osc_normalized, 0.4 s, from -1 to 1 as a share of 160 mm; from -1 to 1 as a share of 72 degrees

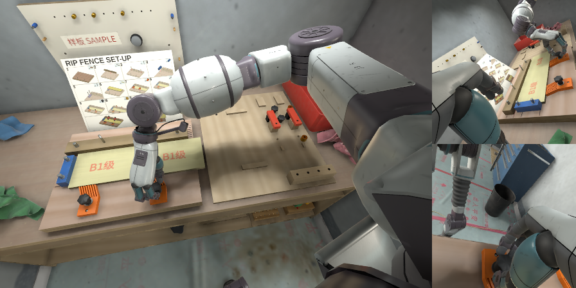R 454 22 88, 1 1 -100, -74 67 0, 27, tips 22 35 153, 34 82 155, 9 83 154. L 636 510 242, 9 -33 -94, -22 91 -34, 119, tips 21 14 152, 30 -130 154, 6 -130 154. Base. Head -27 54. Camera 145 -35 653, 53 -27 -81, -46 -89 0

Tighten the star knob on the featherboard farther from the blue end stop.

[0.003, -0.003, -0.002, 0.003, 0.000, -0.331, 0.88, 0.015, 0.141, -0.048, -0.011, -0.089, -0.025, 0.000, -0.078, -0.025, 0.000, 0.000, 0.000, 0.000, 0.000, 0.000, -1.00, 0.000, 0.000, 0.000, 0.000, 0.000, 0.000, 0.000, 0.000, 0.000, 0.000, 0.000, 0.000, 0.000, 0.000]
